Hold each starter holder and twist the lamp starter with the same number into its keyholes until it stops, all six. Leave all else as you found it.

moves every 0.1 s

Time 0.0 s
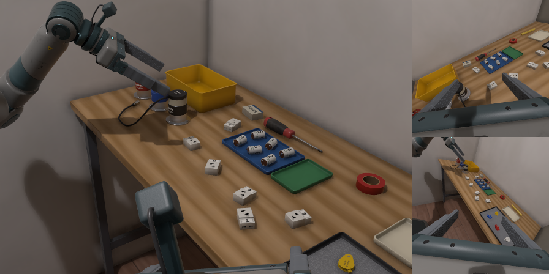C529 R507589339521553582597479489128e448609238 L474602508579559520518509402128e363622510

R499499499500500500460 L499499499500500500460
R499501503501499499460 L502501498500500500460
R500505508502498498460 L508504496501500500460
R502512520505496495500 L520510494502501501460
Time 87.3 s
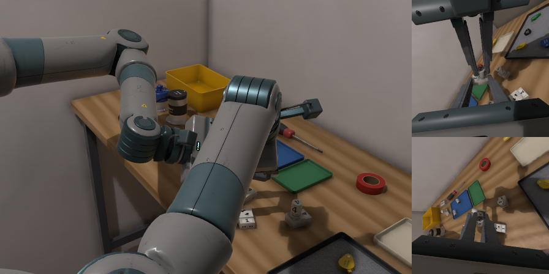C529 R531615431523577560499562421020e479584317 L531620437592533520494563422045e449583505

R498497498
hold
hold
R498498498500501501510
hold
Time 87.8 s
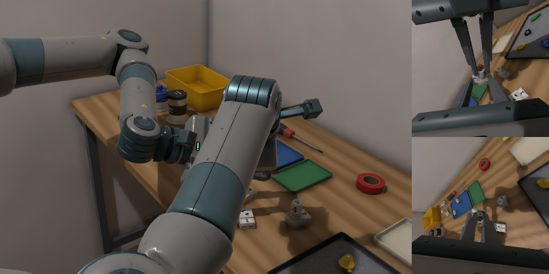C529 R531615431523577560499562421019e479584316 L531620437592533520494563422045e449584504

hold
hold
R499498499
R498496498
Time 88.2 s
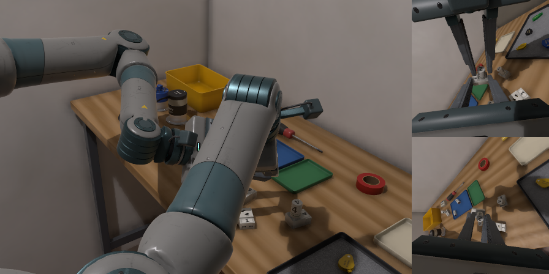C529 R531615431523577560497562421029e479584316 L531620437592533521495563422045e450584504

R497493495 L499499500
R495488490501499499500 L498500503499499500500
R494483485500497498516 L496503509497497500500
R493481483500493496500 L491506519493494500500
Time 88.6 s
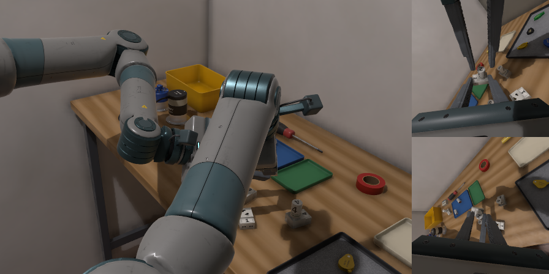C529 R530611427523576560500562422045e479583313 L531621439592533521497561421045e449584505

R492483484499489493500 L485509531489491501500
R492489486499485491500 L477510543486488501500
R492494490499482489500 L470510550484487501500
R494499491499480489500 L465509554485487501500
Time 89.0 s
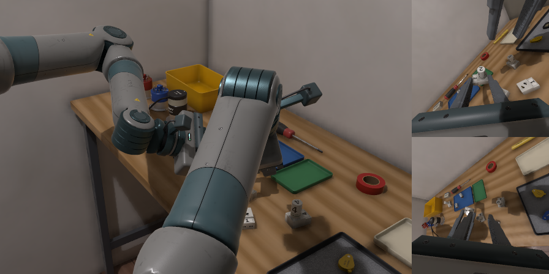C529 R528608423521575563520560422045e480582307 L524625453588538528507547412045e439583512

R494503493499479488500 L463507555485487501500
R494506493499480488500 L462507556486488501500
R493509494499480488500 L461507555487488501500
R493511494498480488500 L460508555487489501500
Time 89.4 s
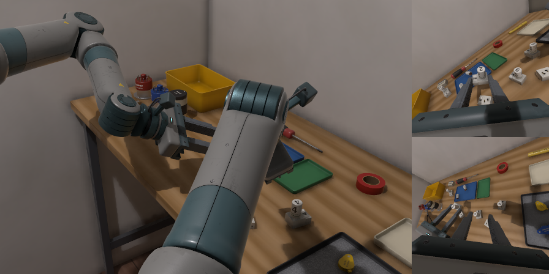C529 R526610421515573566546554429045e480584303 L511627472583544533519532407045e419578522

R493512495498480488500 L459509554487489501500
R494514495498480488500 L460512554486488501500
R494516496499480488500 L461515552485488501500
R494517496499480488500 L464519548484487502500
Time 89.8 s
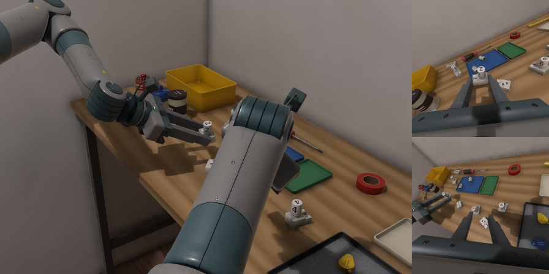C529 R524616420510573568568544442045e479587302 L498632491578551536532516407045e398568528

R494518497499480488500 L467523542484487502500e458482504
R494518497499480488500 L475526532486488501500e473491502
R494519498499480488500 L482526522488490501500
R495518498499480488500 L490521512
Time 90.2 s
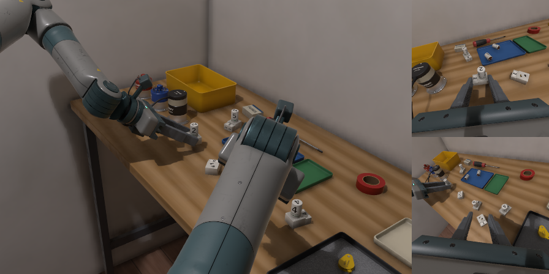C529 R523622419504573568586532460045e478591301 L490641502573558537544502410045e386563528

R495518498498481488500 L494514505496497501500
R495518499498481488500 L497508501
R495517499498480488500 L499504499
R495516499499480488500
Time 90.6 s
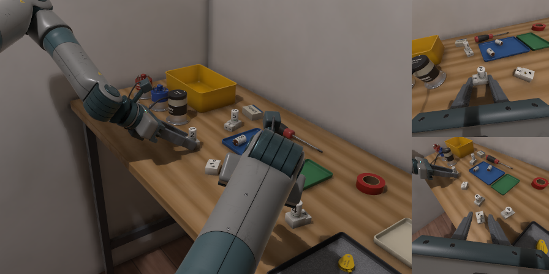C529 R521628419499574567596519481045e478594303 L489644502571560537545500411045e386563528

R496515499499480488500
R497514499499481488500
R497513499499482489500 L499498499
R497510499499485491500
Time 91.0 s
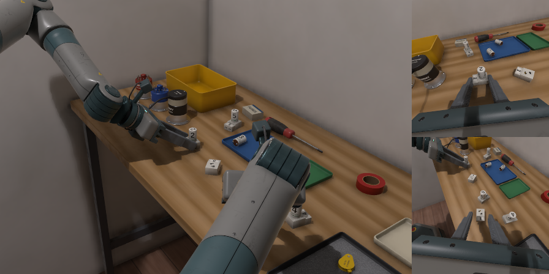C529 R520634419494575565600506503045e477595305 L489645502571560537545500411045e386563528

R498507499499489493500 L499499499500500499514
R499503499
R499501499
hold
hold
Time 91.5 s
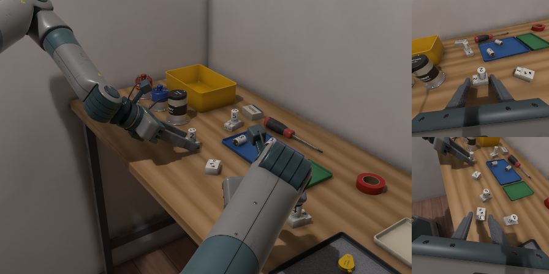C529 R520635419493576564599501510045e477595306 L489645502572559537545500411059e386564528

hold
R499497499 L498494499
R499496499 L497489498
R499492499 L498478498500498501500
R499489499 L502468499499496502500
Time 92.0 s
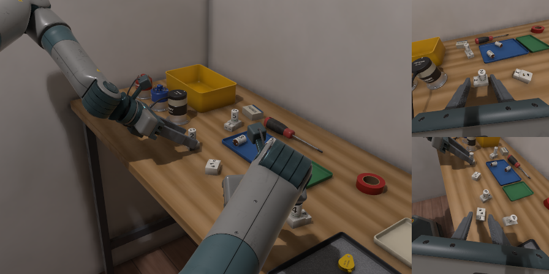C529 R520634419493576564600501510045e477595306 L489641502571560537546500411059e385563528

R499486499 L514462502499492505500
R499486499 L527460505498488507500
R500487499500499499500 L541465507497486509500
R500491499 L550472508496484510475
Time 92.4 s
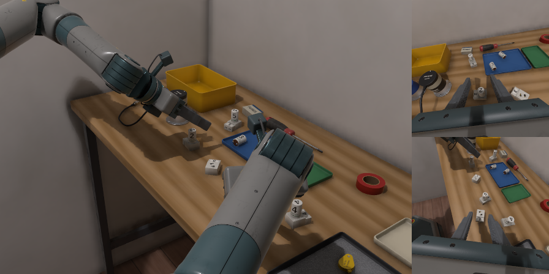C529 R520630419493576564599500510045e478592306 L499628504561566544558502418056e392564528

R500496499 L555480506496485509500
R500502499 L558486504496485509500
R500507499 L560492503496486508500e577513478
R499511499 L561497502495486507500e576510473
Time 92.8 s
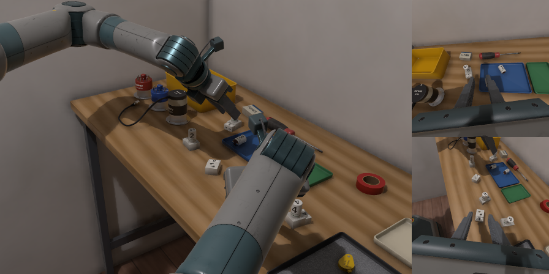C529 R521630419493576564599500511045e478592306 L516625506546574549569505428034e416571523

R499512499 L561503500494487506500
R498511499 L559509498492487505500
R499508499 L552516494491487504500
R499506499 L542521491490487503500
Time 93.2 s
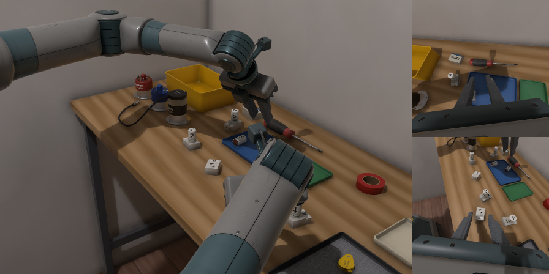C529 R521635419493576564599500511045e477595306 L539628505531582547580504440034e439573513

L526522489491488501500
L513519490493491501500
L504512494496495500500
L500505497
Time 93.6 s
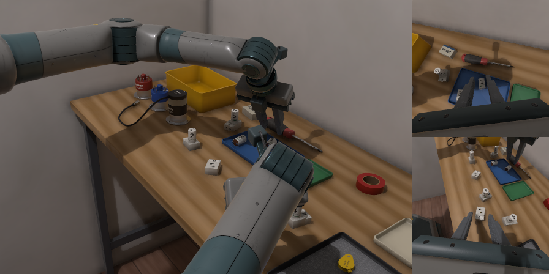C529 R521636419493576564599500511045e477595306 L544634502525587543586501448034e448576507

L499501499
hold
hold
R498502501 L500502500
R498507503 L501507501
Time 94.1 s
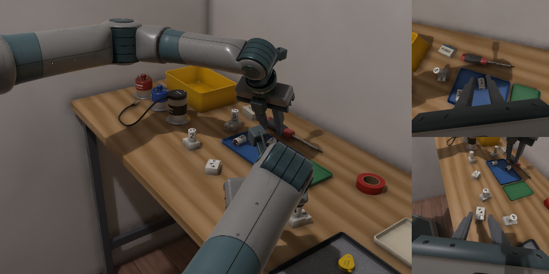C529 R521636419493576564599500511045e477595307 L544635502525587543586500448034e448577507

R498514505499500499500 L502514503
R498518506 L502518504
R498519506 L502519504
R498517505 L501517503499500499500
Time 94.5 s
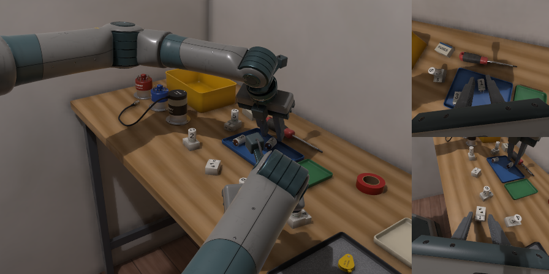C529 R521641421493577564599500511045e476598309 L545641503525587543586501449034e448579506

R499512503 L501513501
R499508501 L500509501
hold
hold
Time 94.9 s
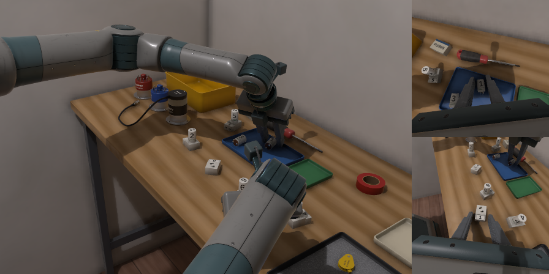C529 R521645422493577563599500511045e475599310 L545645504526587542586499449034e448580506

hold
R498498499500500500460 L499498499500500500467
R498498499500500500460
R499499499500500500460
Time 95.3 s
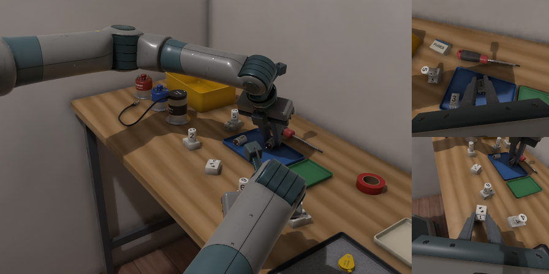C529 R520645422493577563599500511029e475599310 L545645504526587542586499449020e448580506

R499499499500500500490
R499499499500500500490
R499499499500500500490
hold
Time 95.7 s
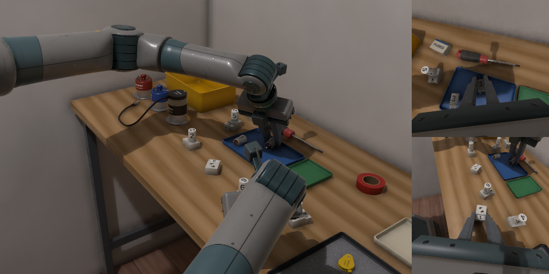C529 R520645422493577563599500511030e475599310 L546645504526587542586499449020e448580506

hold
hold
hold
hold
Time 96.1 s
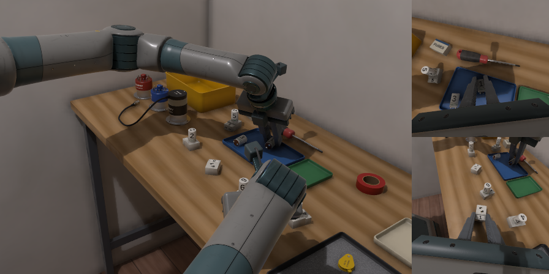C529 R521645422493577563599500511030e475599310 L546645504526587542586499449020e448580506

R499496499501499500500 L498495497501501499500
R499493498 L497490494502504497500
R499487496502498499500 L496481489504508494500
R499482495503498499500 L494475483505513492500
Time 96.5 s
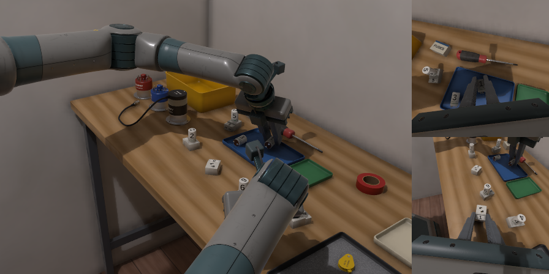C529 R521644422493576564599500512030e476599310 L545643503530585543584498445020e446580507

R498480493505496499500 L493472477506516490500
R498479492506496499500 L492473471506518489500
R499480491507495499500 L492474467506519488500e479491514
R499481490507495499500 L491475464506519488500e481492512
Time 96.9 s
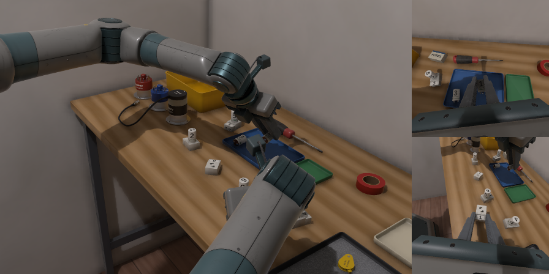C529 R521637420491573568599497516030e476599306 L543634494549577541571493430020e439577513

R499483489507494499500 L490474460506519488500e483495510
R498483489507494499500 L489475456506519488500e485499508
R498484488507494499500 L488475453507519488500
R499484488507495498500 L488476449507519488500
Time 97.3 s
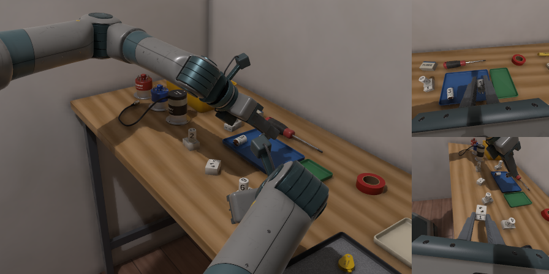C529 R520632416487567573597495522030e476600302 L540626480567566533552490415020e433576516

R499485487507495498500 L487476447507519488500
R499485487508495498500 L487476444506519488500
R499486486508494499500 L487476443506519488500
R499488485507494499500 L486477442507519488500
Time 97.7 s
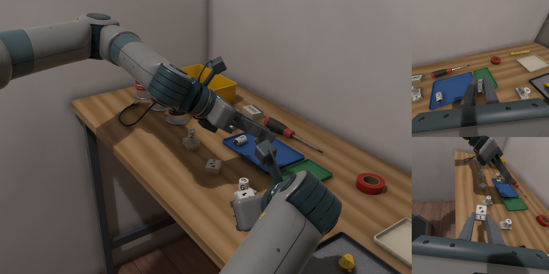C529 R520627412484561578596490528030e475602297 L535618462582553522531491405020e431577517

R499488485507494499500 L486477440507519488500
R498488486507495499500 L486477440507519488500
R498489485507495499500 L486478440506520488500e510505493
R498489485507495499500 L486479440506520488500e511505493
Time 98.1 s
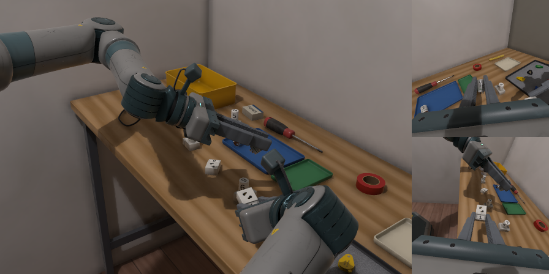C529 R520624407479555581594487533030e474603294 L531610442591540506508497400020e434579515

R499490486507495499500 L485480440506520487500e512506492
R498491486507494499500 L486480440507519487500
R499492486507494499500 L486482442507519487500
R499492486507494498500 L486482443507519488500
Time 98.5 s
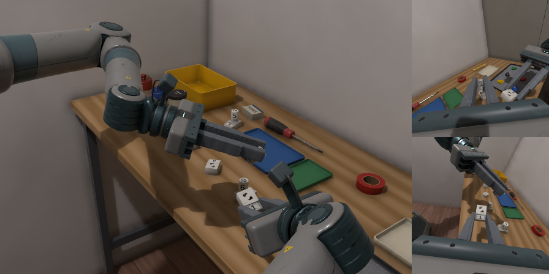C529 R520621403475548584591483538030e473605292 L526604422596527487486505401020e439581512

R499492487507495498500 L486484446507520488500
R498493487507495498500 L487485448506520488500
R498493488507495499500 L488486451506520488500
R498494488507495499500 L488487454506519488500
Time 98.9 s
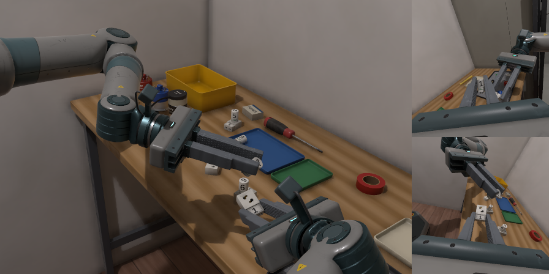C529 R520619399470542586588478541030e473607291 L522599404593515467465516408020e442584509

R498495489507494499500 L489488458507519487500
R498496490507494499500 L490490462507519487500
R498495491507494499500 L491492466507520488500
R499496492507495498500 L492494470507520488500
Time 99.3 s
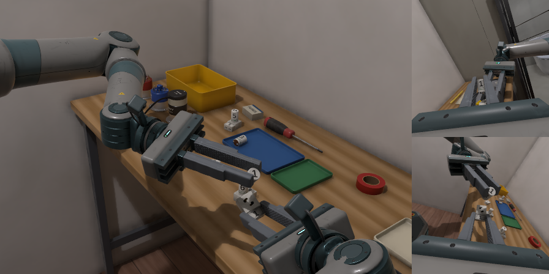C529 R520617395465535587585473545030e472608292 L519596391585505448449529419020e443586508

R498496493507495498500 L493495476506519488500
R498497494507495498500 L494498481506518489500
R498497495506495499500 L496502489505515491500
R499498496505496499500 L497507495504512493500
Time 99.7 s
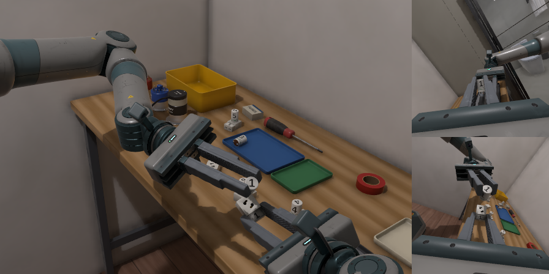C529 R520617393460529587582468548030e472608294 L517595384573499432438542433020e441586510

R499498497503497499500 L498509500
L499508501501503498500
R499498498501499500500 L499505501501501499500
hold
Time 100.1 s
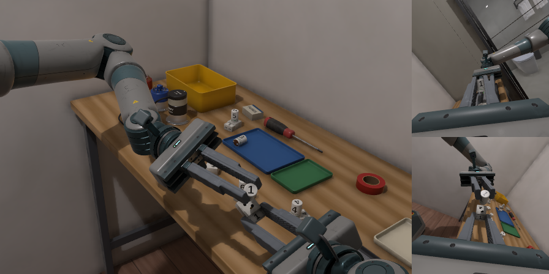C529 R520617393458527587580466549030e472608295 L517598385569498427436545438020e438588511

hold
hold
L501503500500498499500
L502507501500497499500e503504497
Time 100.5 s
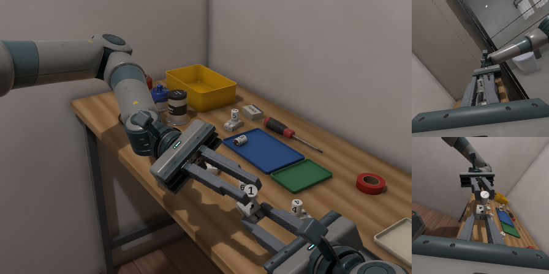C529 R520616393458526587580466549030e473608295 L517599385569498427436546438020e438588511

L503512502501496498500
L503513504501496498500
L502512504
L500509504500499500500
